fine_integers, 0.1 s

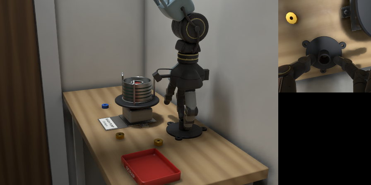R 690 -221 45, 2 3 -100, 50 87 4, 45, tips 0 -35 175, 30 120 161, 0 33 178, -30 117 163. Camera 51 -839 409, 57 76 -31, 80 -60 0
69039,-22080,4486,8065,30210,517,4503,0,-3516,17544,3034,12033,16086,0,3317,17750,-3034,11727,16304

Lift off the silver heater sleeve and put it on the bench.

68958,-22036,8671,8068,30213,517,6208,0,-4516,17544,3034,12365,15754,0,4316,17750,-3034,12427,15704
